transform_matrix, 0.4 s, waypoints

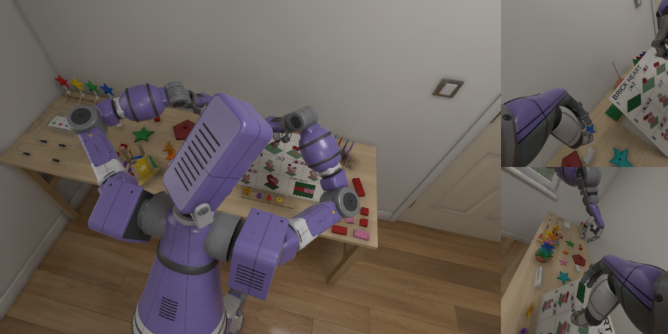R 514 -73 1087, 3 8 -100, 37 92 8, 54, tips 15 12 125, 24 81 126, 7 81 125, -10 40 66. L 557 190 1088, 8 -3 -100, -96 26 -9, 12, tips 15 -33 125, 24 -60 126, 7 -60 126, -10 -40 66. Base. Camera -202 -239 1909, 57 18 -80, 33 -94 2
right matrix: -0.927 0.373 0.032 0.514 0.374 0.924 0.078 -0.073 0.000 0.084 -0.996 1.087; gripper: 0.054; thumb: 0.015 0.012 0.125; index: 0.024 0.081 0.126; middle: 0.007 0.081 0.125; ring: -0.010 0.040 0.066
left matrix: -0.263 -0.962 0.081 0.557 -0.965 0.261 -0.030 0.190 0.007 -0.086 -0.996 1.088; gripper: 0.012; thumb: 0.015 -0.033 0.125; index: 0.024 -0.060 0.126; middle: 0.007 -0.060 0.126; ring: -0.010 -0.040 0.066
base: 0.000 0.000 0.000

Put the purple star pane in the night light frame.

right matrix: -0.927 0.373 0.031 0.515 0.374 0.924 0.078 -0.072 0.000 0.084 -0.996 1.087
left matrix: -0.262 -0.962 0.081 0.557 -0.965 0.261 -0.029 0.190 0.007 -0.085 -0.996 1.087
base: 0.028 -0.070 0.018
